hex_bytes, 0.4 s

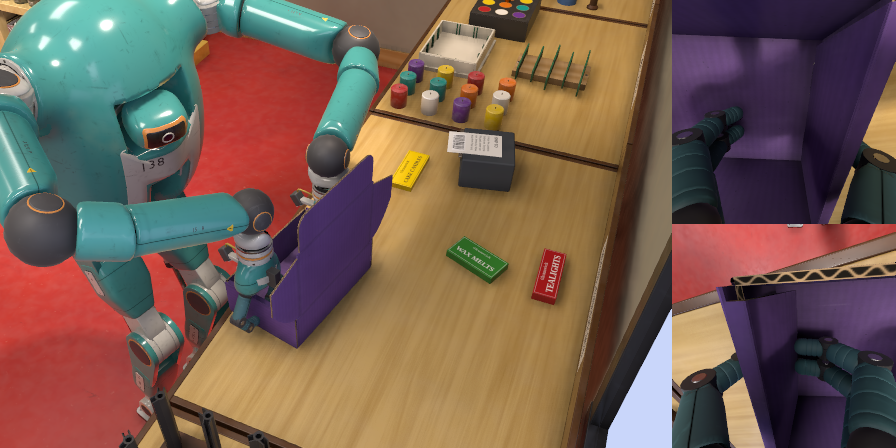R -136 921 743, 0 100 -10, 58 8 81, 18, tips 0 -18 127, 12 18 129, -12 18 130. L -13 915 888, 2 100 -4, 58 2 81, 90, tips 0 54 145, 12 -53 146, -12 -53 146. Base. Camera 933, 0 68 73, 100 1 0

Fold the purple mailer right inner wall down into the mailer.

7FE7F6803800800800FFF8008217F98007D07F88007CE7FA800800800800800800478800800800800800800800800800800800800
